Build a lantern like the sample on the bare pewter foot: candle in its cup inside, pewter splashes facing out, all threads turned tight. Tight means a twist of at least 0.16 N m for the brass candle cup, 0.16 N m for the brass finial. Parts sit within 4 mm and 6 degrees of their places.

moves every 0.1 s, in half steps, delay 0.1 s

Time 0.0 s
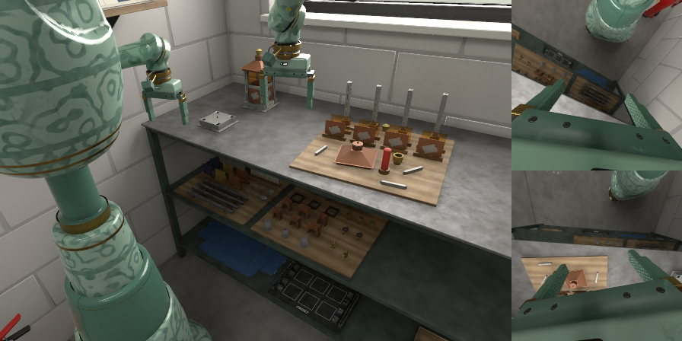C533 R512590468499600500406499535110e512482419 L423611498501600499406501535110e351560488

hold
B501498502
B505493507
B510486515
B515480522
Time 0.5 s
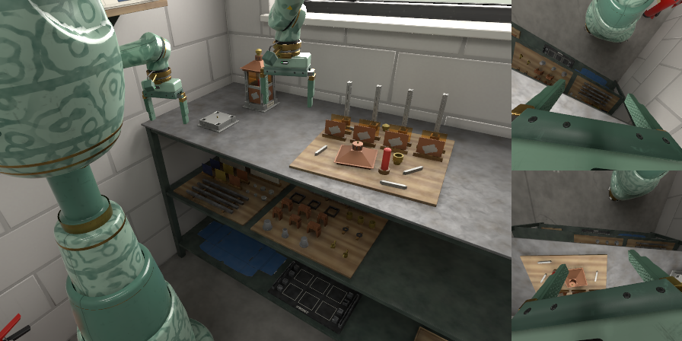C533 R513589470500600501406500534110e513482420 L424610499501600499406501534110e352560488

L506502502 B520474528
R504502502 B524469533
B527466537
B529464540
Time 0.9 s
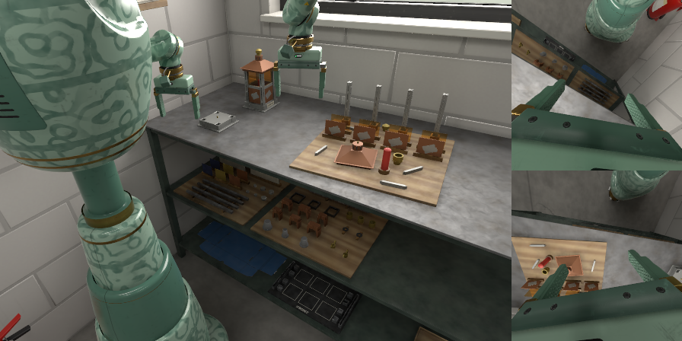C533 R524590487499600500403499525110e526482436 L432611508501600499403501525110e360560490

B530462542
B530462542
B528464539
B526465537
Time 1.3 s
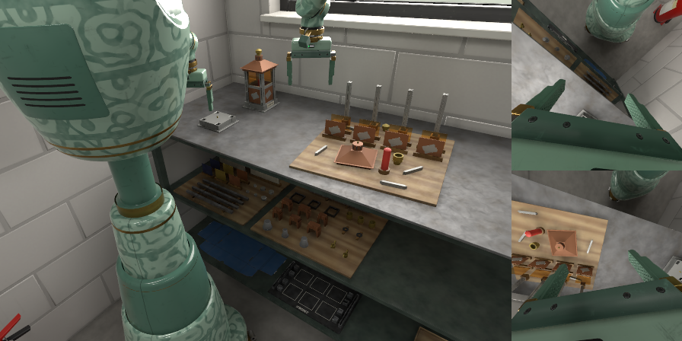C533 R534590512499600500401499513110e543482461 L441611521501600499401501513110e371560494

B523470533
B520475527
B515480521
B510487514
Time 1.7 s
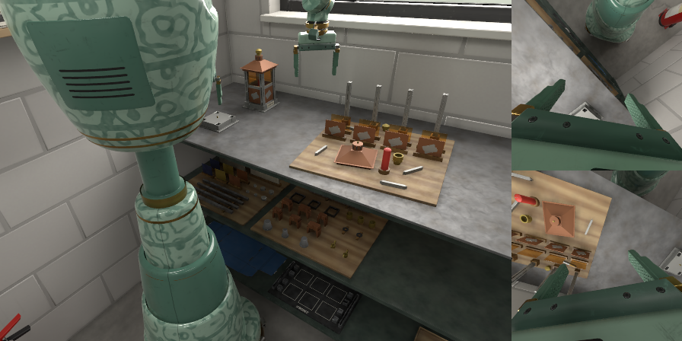C533 R541590531499600500400499504110e554482482 L447611532501600499400501504110e380560499

B505494507
hold
R495496496
hold
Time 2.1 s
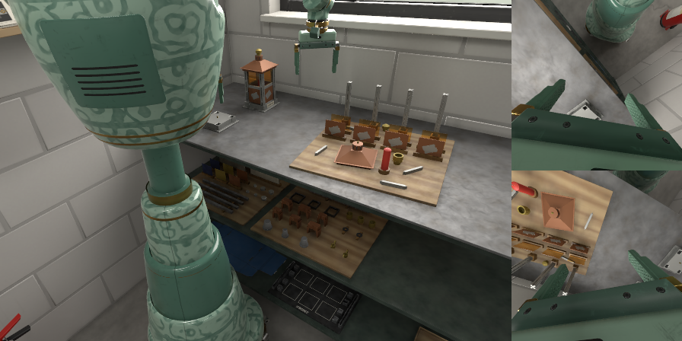C533 R541590535499600500400499502110e557482488 L447611533501600499400501502110e383560500

hold
hold
hold
hold
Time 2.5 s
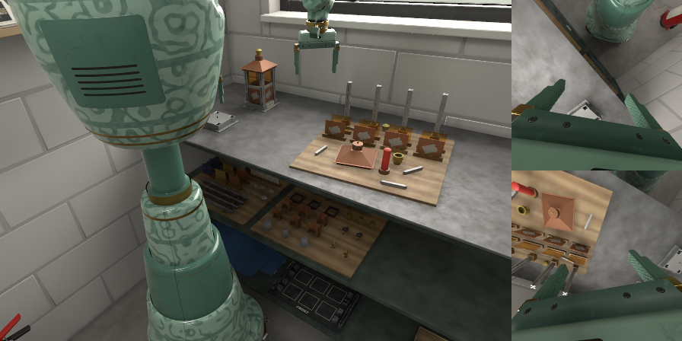C533 R541590535499600500400499502110e557482488 L447611534501600499400501502110e383560500

hold
Re494494508
Re486482518
Re482478523
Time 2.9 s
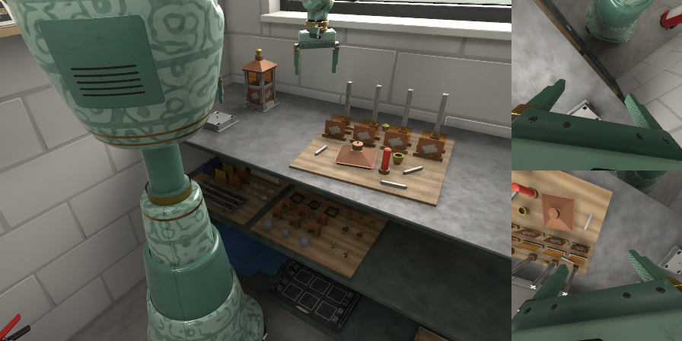C533 R541590535499600500400499502110e556481489 L447611533501600500400501502110e382560500

hold
hold
hold
hold
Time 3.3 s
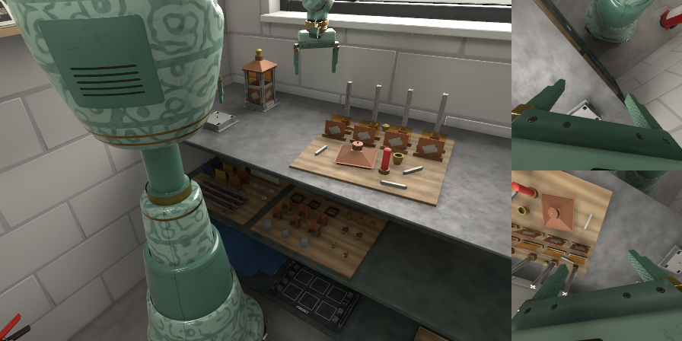C533 R541590535499600500400499502110e554478491 L447611533501600499400501502110e382560500

hold
Le489488519
Le484480532
hold
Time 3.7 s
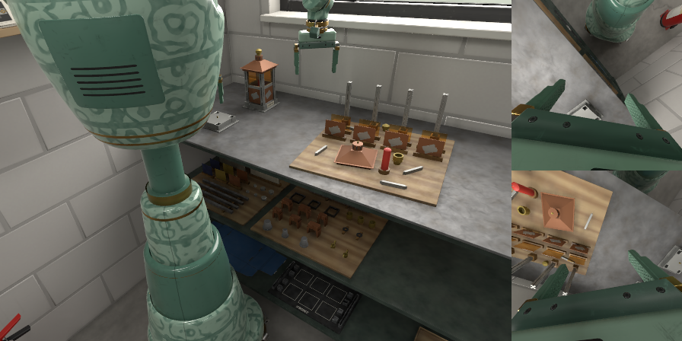C533 R541590535499600500400499502110e554478491 L447611533501600500400501502110e382559502

hold
hold
hold
L500498500
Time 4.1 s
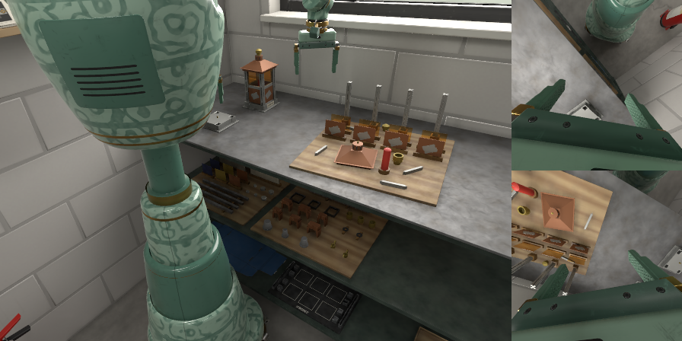C533 R541590535499600500400499502110e554478491 L447611533501600499400501502110e380557504

R500498500e499500497 Le497502507
Re500502496
Re501504494 Le498512506
Re501506492 Le498514504
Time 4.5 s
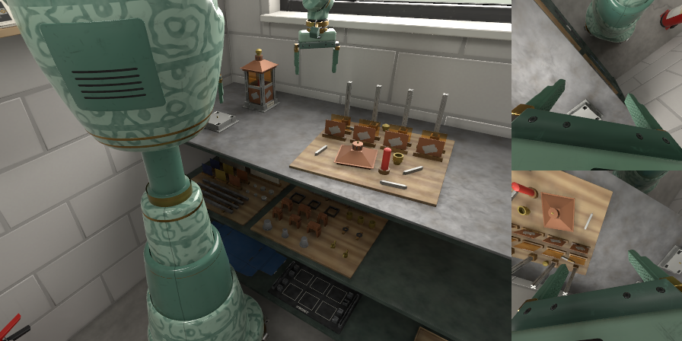C533 R541590535499600500400499502110e554478491 L447611533501600500400501502110e380558505

R498498499e502508490 Le498516504
Re503510488 Le499518506
Re503512488 Le499520508
Re502512486 L500498500e499522508
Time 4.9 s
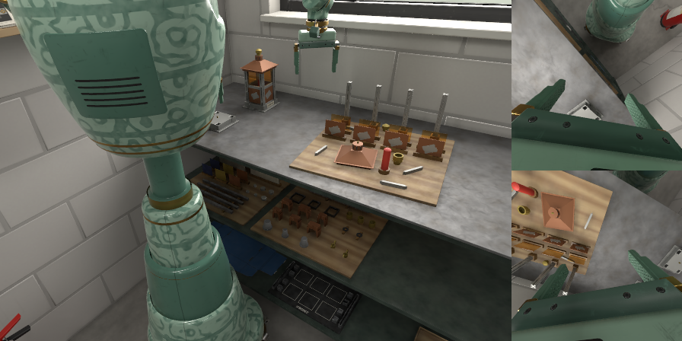C533 R541590535499600500400499502110e555480489 L447611533501600500400501502110e380561506

Re502514486 Le500524511
Re501516483 Le499526513
Re501516483 Le500526515
Re501516483 L500498500e499524517
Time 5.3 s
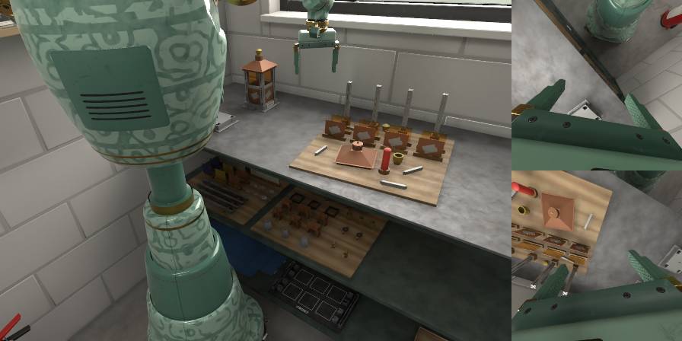C533 R541590535499600501400499502110e555483485 L447610533501600500400501502110e379567508

Re499518482 Le499524517
R500498500e499518482 L500498500e500524520
Re498518484 Le499522523
Re496520483 Le497518527
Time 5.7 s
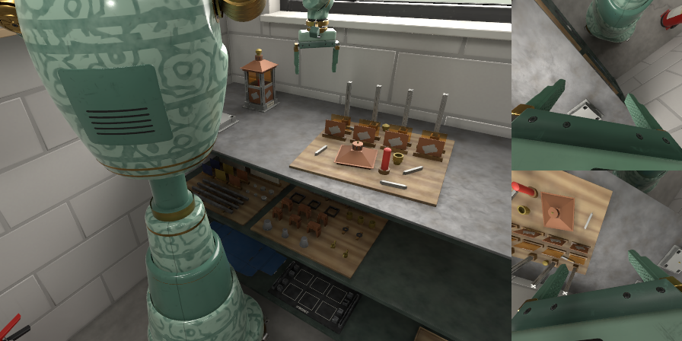C533 R541589535499600501400499502110e555487481 L447610533501600500400501502110e379572512

Re496522483 Le496516529
Re496520483 Le496514529
Re496520485 Le496512529
Re496520485 Le496510529
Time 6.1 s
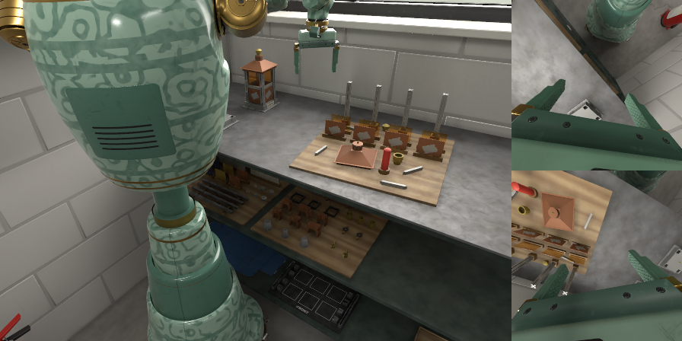C533 R541589535499600501400499502110e554492478 L447610533501600500400501502110e379576518

Re493520486 Le496506529
Re493520486 Le498506530
Re493522486 Le498504530
Re493522486 Le498504530
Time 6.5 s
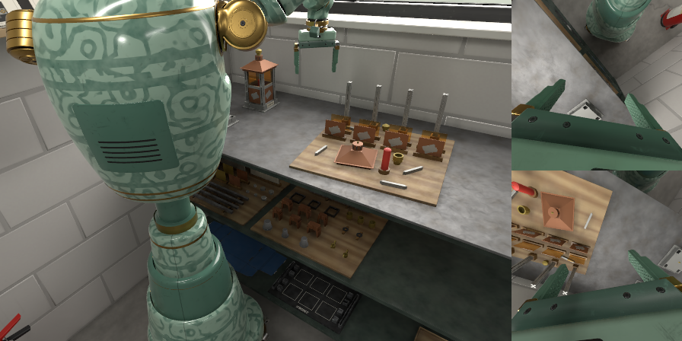C533 R541589535499600500400499502110e553496474 L447610533501600500400501502110e378578524

Re490522487 L501498498e499504528
Re490522487 Le499504528
Re490524487 Le500502526
Re490524487 L500500500e499502523
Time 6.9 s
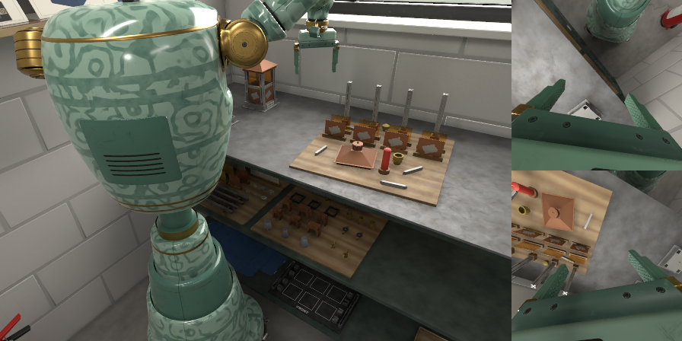C533 R541589535499600500400499502110e551501471 L447610533500600500400500502110e378578531

Re490524489 Le499504523
Re490524489 L500500500e499504522
Re489522491 Le500504520
Re490518493 L501500498501500498500e500502515
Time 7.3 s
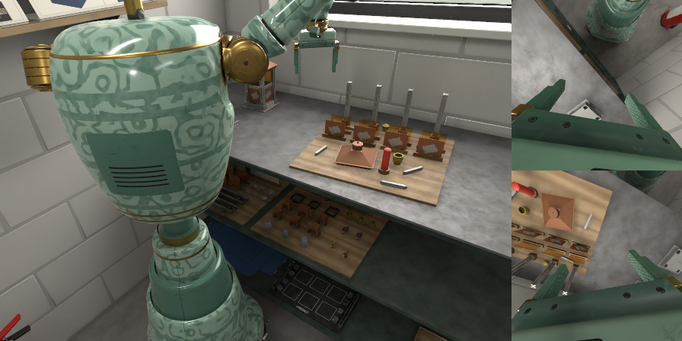C533 R541589535499600500400499502110e549506468 L447610533500600500400500502110e378579536

Re493516495 L501500498e499502513
R498502499e495514496 Le501502509
Re494512498 Le502502510
hold
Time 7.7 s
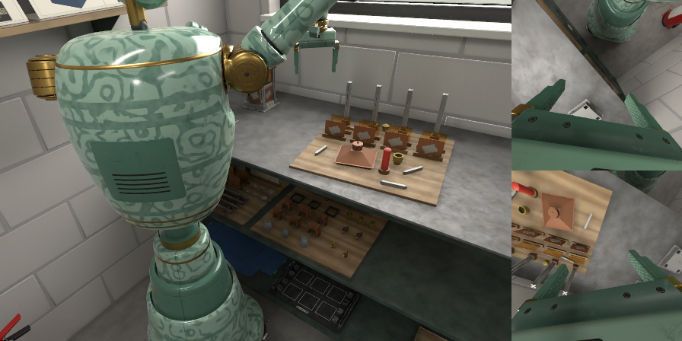C533 R541590535499600500400499502110e548510467 L447610533501600500400501502110e378579539

Re497508497 Le502502505
hold
hold
L500500500
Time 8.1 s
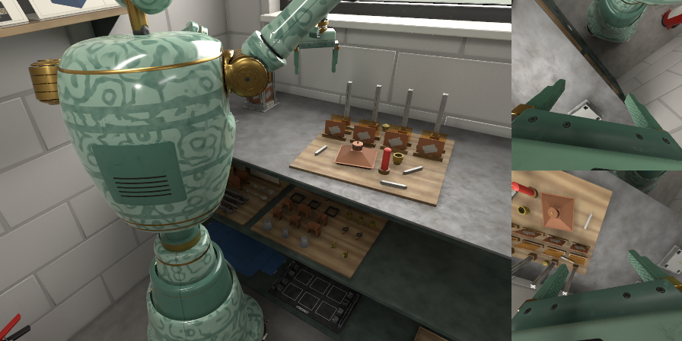C533 R541590535499600500400499502110e547512466 L447610533501600500400501502110e378580540

hold
hold
hold
R500506500e500510500 L500506500e491472511
R500520500e504526500 L500518500497500501500e480432522
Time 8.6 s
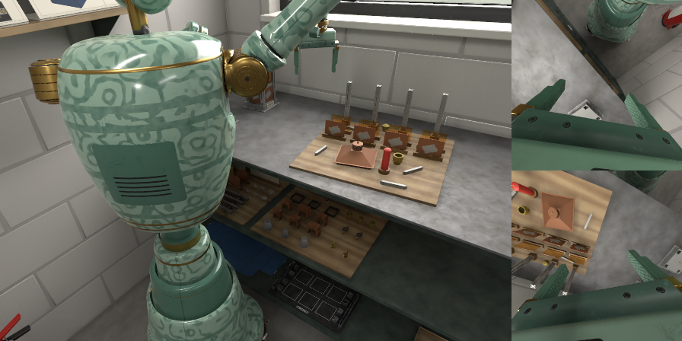C533 R541590535499600500400499502110e547511466 L447611533501600500400501502110e378580540

R500536500e506542501 L499534502e478420521
R499548502e507548503 L501546503e483432514
R500552500e507550505 L500550500e492452508
R500546500e503544503 L499544502e498472506
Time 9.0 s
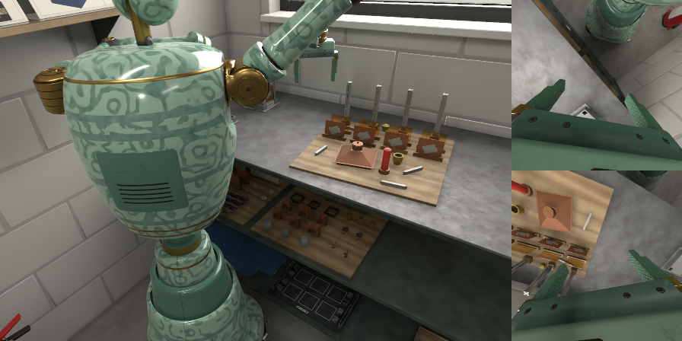C533 R541599535499600500400499502110e548519467 L447620534500600499400500502110e375566544

R499540497e501542503 L498538499e500484504
R499536497e500540500 L499536497e504486502
R501534498e498538499 L501534498501500498500e505484498
R501526498e495536496 L501524498e506480496
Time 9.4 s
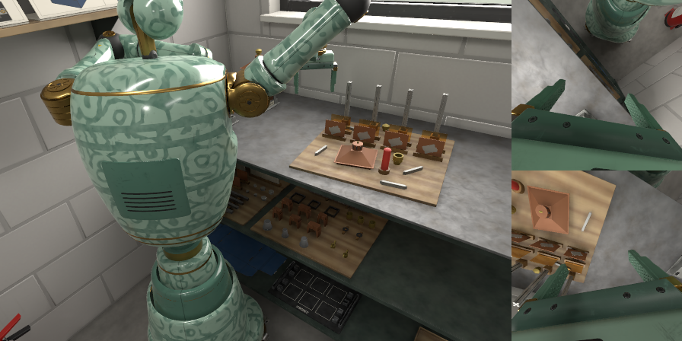C533 R541608535499600500400499502110e549528467 L447629534500600499400500502110e376561544

R499508497e496520494 Le507472490
hold
hold
L499502497
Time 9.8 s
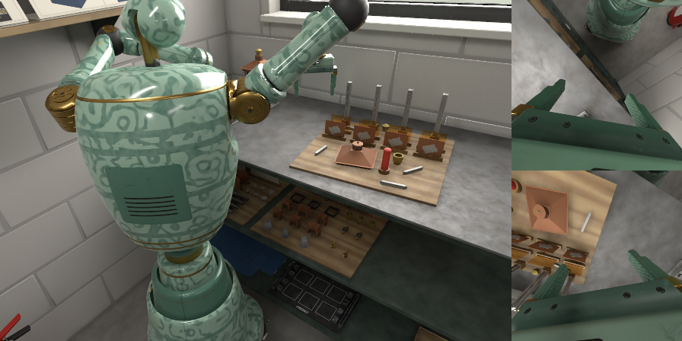C533 R541609535499600500400499502110e548533466 L447630533501600500400501502110e377557543

hold
R501500498500498500460
R507492494500490500460e511516490
R516490487500480500460e524532480
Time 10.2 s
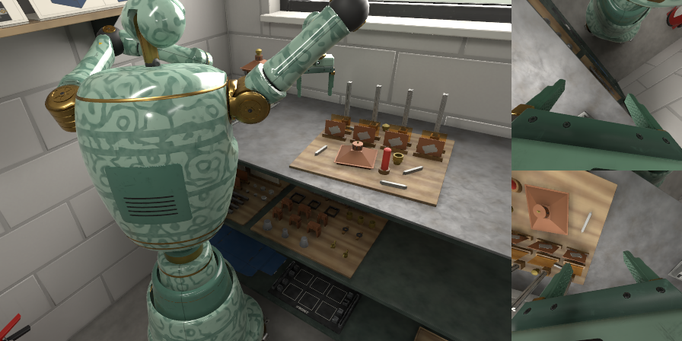C533 R541609534499600500400499500078e548533466 L447631533501600499400501502110e377557543

R539506475500468500478e532546466
R562524462500458500500e535556454
R578536451498450499500
R585542445499446497500
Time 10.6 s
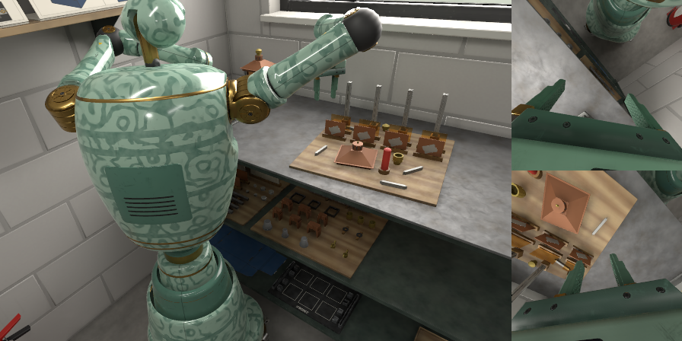C533 R551612528499600501403499474048e554543458 L447631533501600499400501502110e377557543

R586544441499442497500
R586544441498442499500
R588544442498442499500
R590544443498444499500
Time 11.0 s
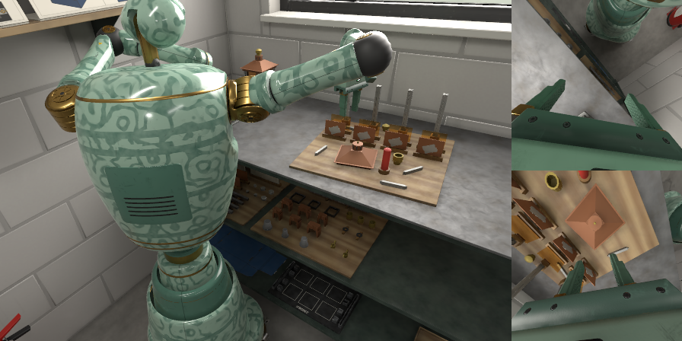C533 R570621517499600500423499436048e558554447 L447631533501600499400501502110e377557543

R591544441499444497500
R589544440499442497500
R588542442499442497500
R587542444498444499500
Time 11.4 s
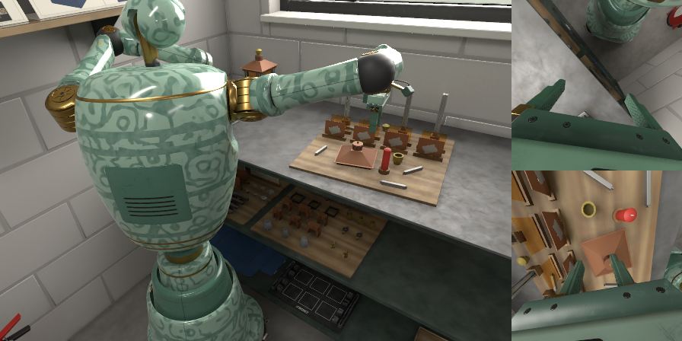C533 R589631504499600500457500410048e559562440 L447631533501600499400501502110e377557543

R579540449500450500500
R565540456501456498500
R538538473499468497500
R516536489499482497500
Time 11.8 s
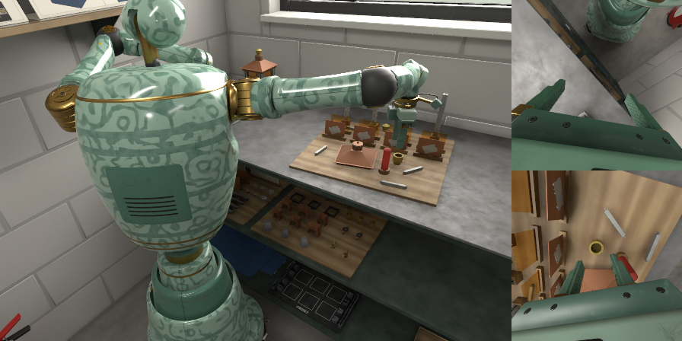C533 R604640495499600500491500400048e560570439 L447631533501600499400501502110e377557543

R503522497501492498500
hold
hold
hold
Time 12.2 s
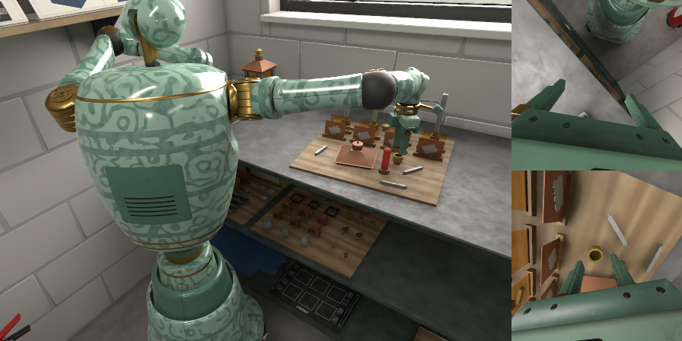C533 R605644494499600500497500400048e561572440 L447631533501600499400501502110e377557543

hold
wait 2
R502512501
R503526503
R503538503
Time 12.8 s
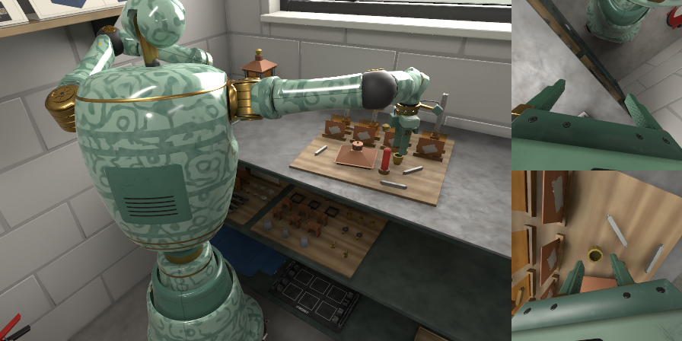C533 R605645494500600500496500400048e561572440 L447631533501600499400501502110e377557543

R502544501
R500540500
R500530500501500498500
R500514500
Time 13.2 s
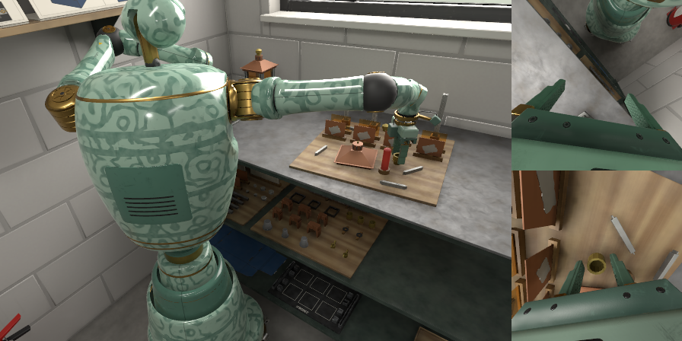C533 R605654495499600500496500400048e562574442 L447631533501600499400501502110e377557543

hold
hold
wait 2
R498500499500500500460
R498500499500500500460
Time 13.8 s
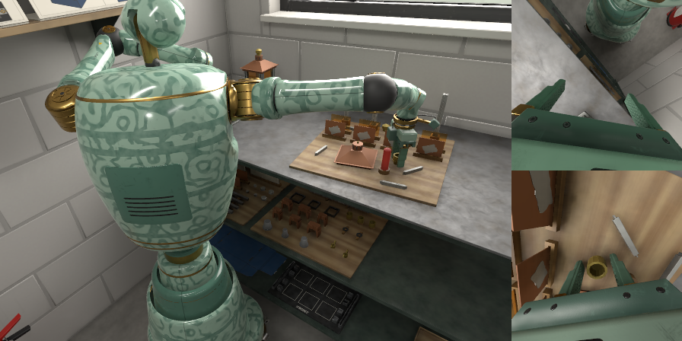C533 R606656495500600500496500400048e562575443 L447631533501600499400501502110e377557543

R500498500500500500460
R500498500
R500490500500498500500
R498472499500494500500
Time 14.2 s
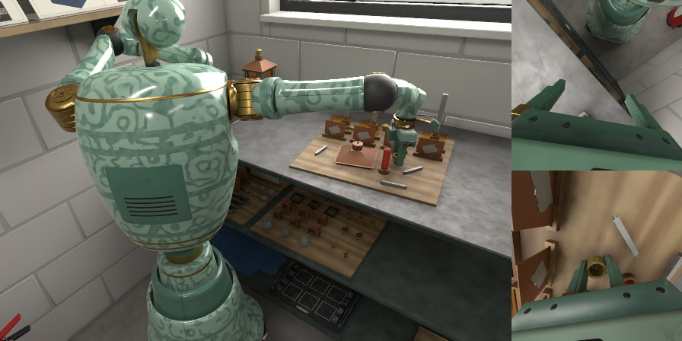C533 R606656495500600500496500400031e562575443 L447631533501600499400501502110e377557543

R498448499500486500500
R497428501500478500500e495492487
R485426509500472500500
R465436520499466502500
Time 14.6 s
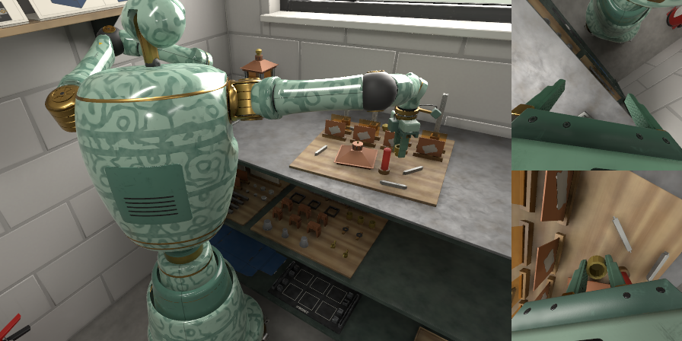C533 R605646495500600500506500400031e561573440 L447631533501600499400501502110e377557543

R445452533499462502500
R428470545499460502500
R416484553499460502500
R410494557499462502500
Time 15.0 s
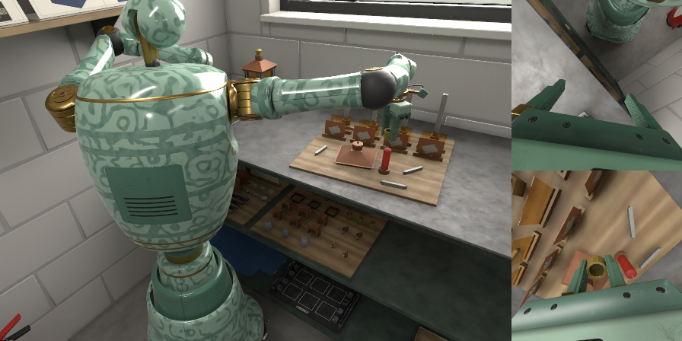C533 R595635502501600500533500406031e560570439 L447631533501600499400501502110e377557543

R407498558500462500500e510510522
R407500558502464501500e512516527
R407502560501464503500e516518539
R406504557499464502500
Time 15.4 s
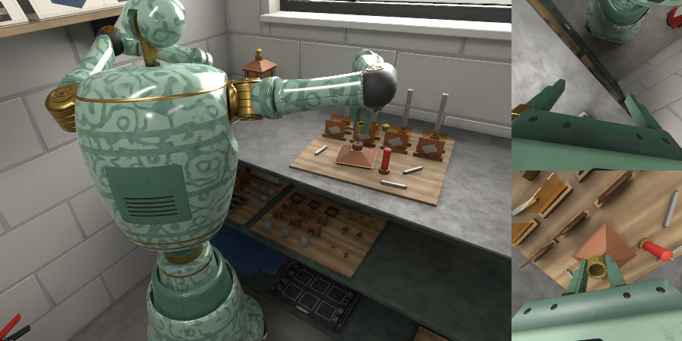C533 R575634514501600500558499419031e562572443 L447631533501600499400501502110e377557543

R405502559499462502500
R406502557499462502500
R407500558501464503500
R407500558502464501500
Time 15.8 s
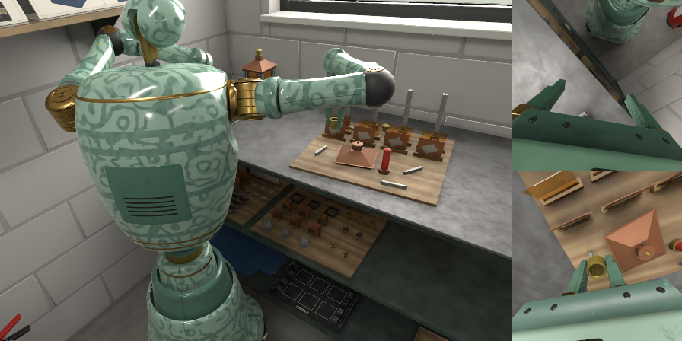C533 R555635527501600499579499438031e566576456 L447631533501600499400501502110e377557543

R406502557502464501500
R406502555500464500500
R408502556499464502500
R407500558499464502500
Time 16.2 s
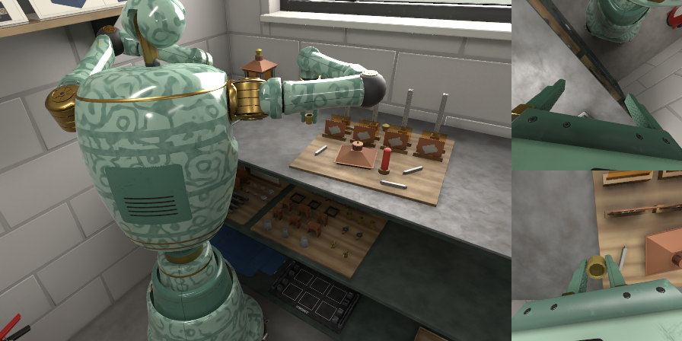C533 R535635539501600500592499462031e567584474 L447631533501600499400501502110e377557543

R407500558502464501500
R407500558502464501500e463528602
R408502556500464500500
R406500555500464500500
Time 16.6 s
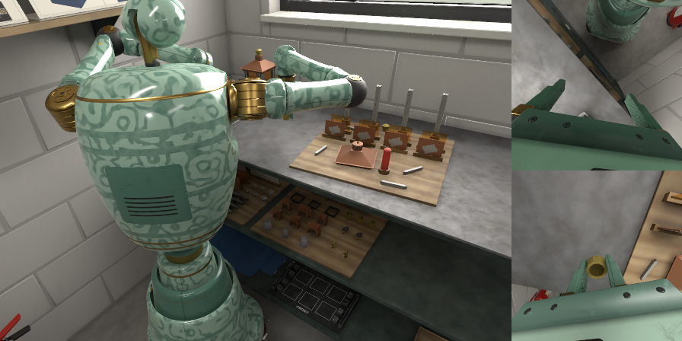C533 R516636552500600499599500488031e561593497 L447631533501600499400501502110e377557543

R406502555502464501500
R408500556502464501500
R408502556502462501500
R408502556502462501500
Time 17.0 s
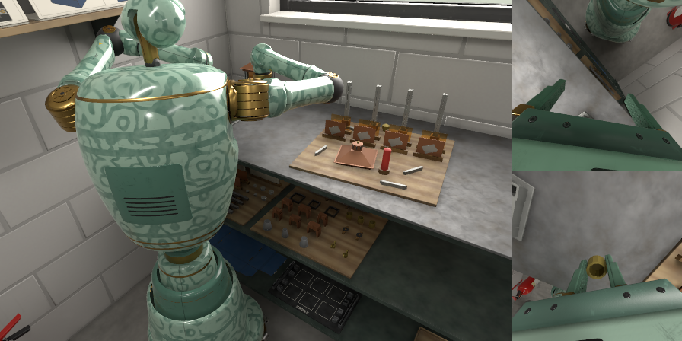C533 R496636565501600499599500516031e548597518 L447631533501600499400501502110e377557543

R406502555502464501500
R407500558502464501500
R408500556501464503500
R408502556502464501500
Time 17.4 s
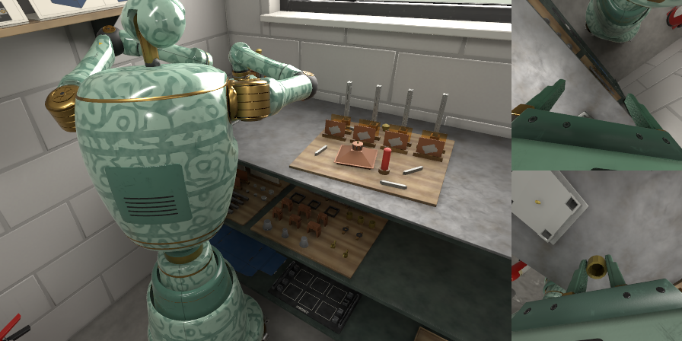C533 R476637577501600499591500542031e530600533 L447631533501600499400501502110e377557543

R410502557502464501500
R409500559502464501500
R422510549502466501500
R441524536502468501500
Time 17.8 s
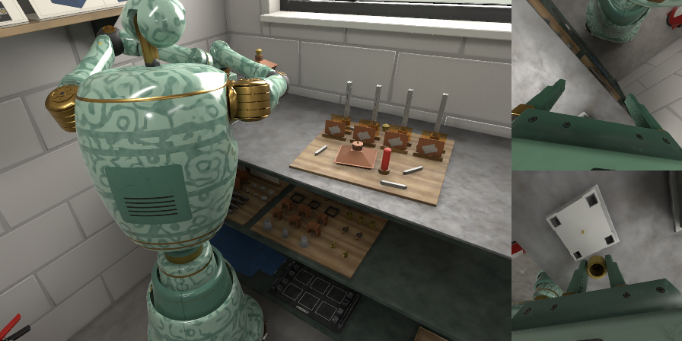C533 R456637590500600499576501565031e506601542 L447631533501600499400501502110e377557543

R464534522502474501500
R487536510502486501500e475534493
R499530502502494501500e494530493
R503516499
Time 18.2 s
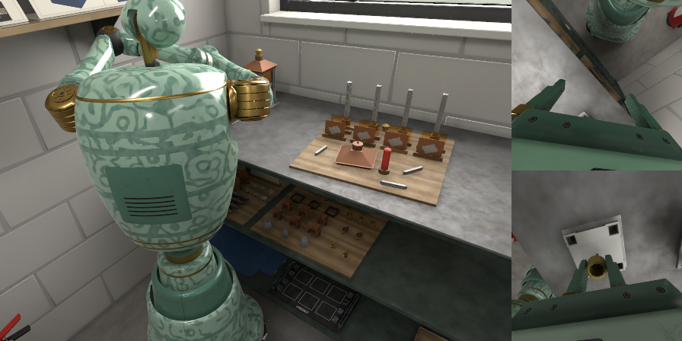C533 R447643596501600499562500578031e493605543 L447631533501600499400501502110e377557543

hold
hold
hold
hold
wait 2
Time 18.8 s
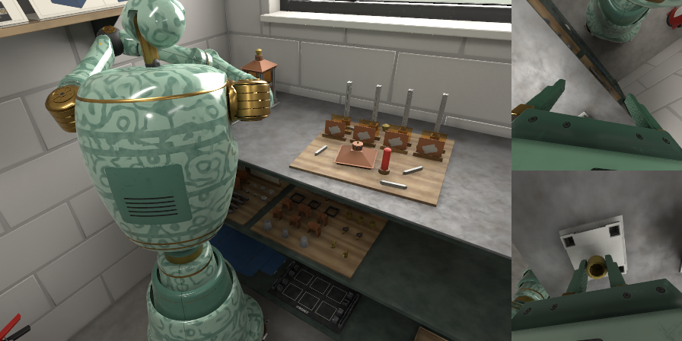C533 R447646596500600500562500579031e493607543 L447631533501600499400501502110e377557543

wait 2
R500498500
R500500500
R501502498
R502506496
R502508496
R501508498
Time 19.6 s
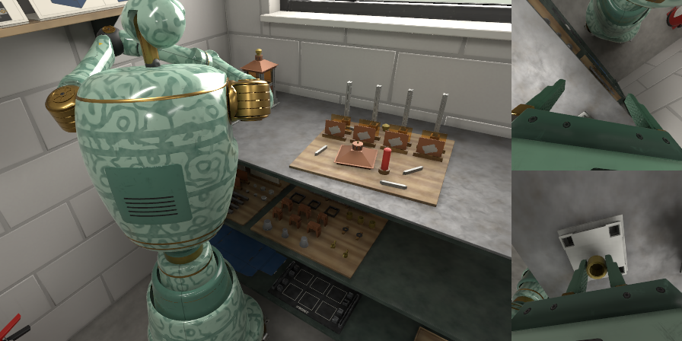C533 R447647595500600500562500579031e494608543 L447631533501600499400501502110e377557543

R501506498
R499506497
R499506497
R500506500
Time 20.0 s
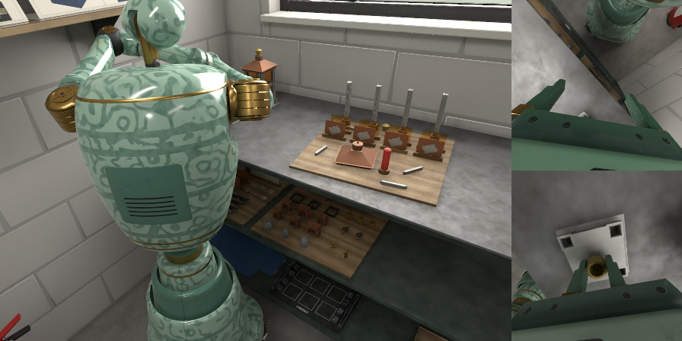C533 R447648595500600500562500579031e494609542 L447631533501600499400501502110e377557543

R500504500
R500504500
hold
R500504500
R500506500
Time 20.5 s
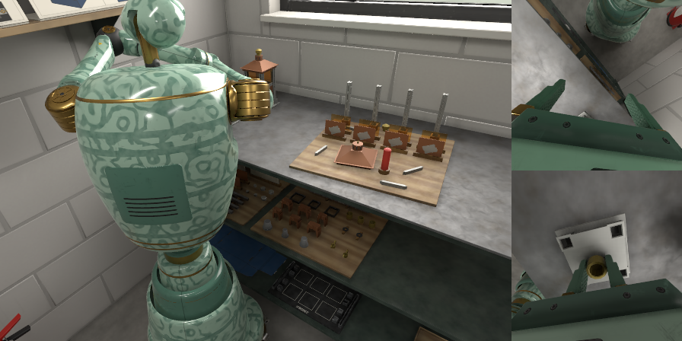C533 R447650595500600500562500579031e494610542 L447631533501600499400501502110e377557543

hold
R500500500
hold
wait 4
R500500500500506500500
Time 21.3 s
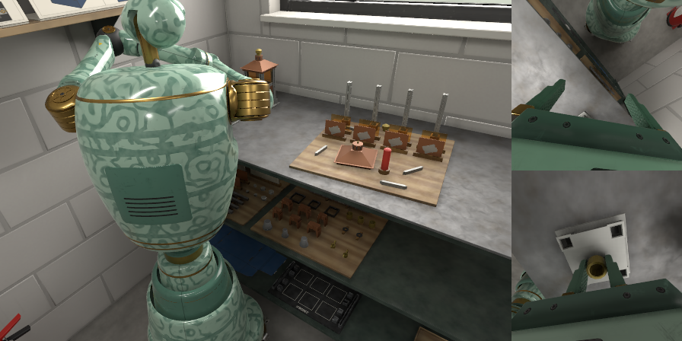C533 R447650595500600500562500579031e494610542 L447631533501600499400501502110e377557543

R500500500502544501500
R502500501502586501500
R502500501500604500500
R502500501500608500500
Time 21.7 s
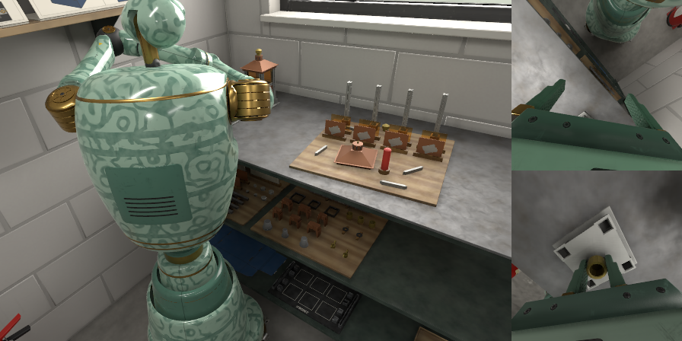C533 R447650595500600500589500546031e495609542 L447631533501600499400501502110e377557543

R502500501500608500500
R502500501500608500500
R502500501500610500500
R502500501500608500500
